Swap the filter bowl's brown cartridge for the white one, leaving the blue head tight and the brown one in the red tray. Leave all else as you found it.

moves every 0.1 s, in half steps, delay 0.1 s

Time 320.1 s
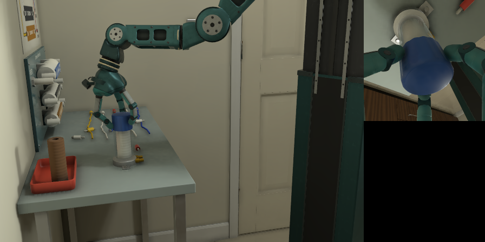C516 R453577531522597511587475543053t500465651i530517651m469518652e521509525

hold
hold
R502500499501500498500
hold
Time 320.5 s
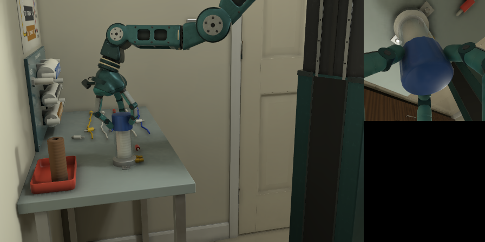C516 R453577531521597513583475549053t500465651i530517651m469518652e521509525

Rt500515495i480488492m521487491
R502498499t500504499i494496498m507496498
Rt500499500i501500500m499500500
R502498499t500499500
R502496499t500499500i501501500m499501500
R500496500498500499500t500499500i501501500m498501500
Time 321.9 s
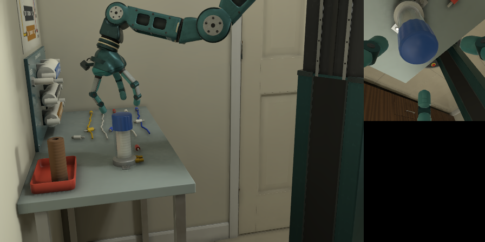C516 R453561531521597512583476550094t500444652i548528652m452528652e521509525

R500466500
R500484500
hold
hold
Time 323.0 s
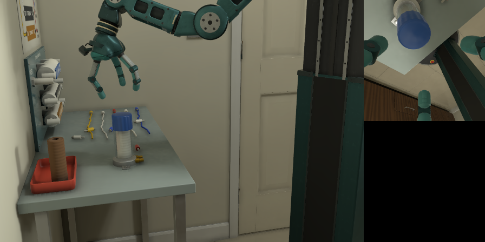C516 R453552531522597512583475550095t500444653i548528652m452528652e519508525

done
